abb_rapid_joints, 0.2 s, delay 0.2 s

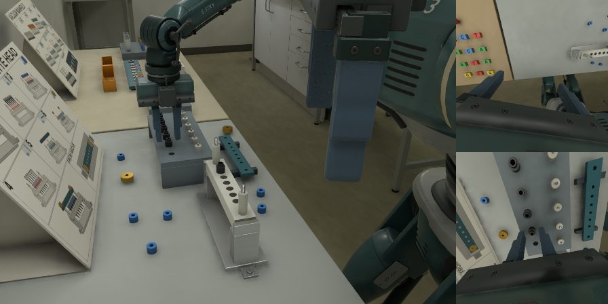R joints 104 31 -118 88 -76 70 -58, 510 -162 88, 0 0 -100, -94 -33 0, 28. L joints 19 119 11 122 131 -100 33, 273 351 342, 0 0 -100, 0 -100 0, 110. Torso joints 409. Base. Camera 325 633 458, 7 -89 -46, -100 -7 0
T_ROB_R: MoveAbsJ [104.1,31.0,-117.9,88.1,-76.3,70.4,-57.8], vmax, fine, tool0;
T_ROB_R: g_MoveTo 28.0;
T_ROB_L: MoveAbsJ [19.4,119.3,10.7,121.5,130.7,-99.5,32.9], vmax, fine, tool0;
T_ROB_L: g_MoveTo 110.0;
Set_torso [409.3];
Set_base [0.0,0.0,0.0];

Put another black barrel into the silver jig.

T_ROB_R: MoveAbsJ [102.9,30.6,-118.8,87.7,-77.1,68.8,-57.6], vmax, fine, tool0;
T_ROB_L: MoveAbsJ [19.4,119.2,10.6,121.7,130.6,-99.4,32.9], vmax, fine, tool0;
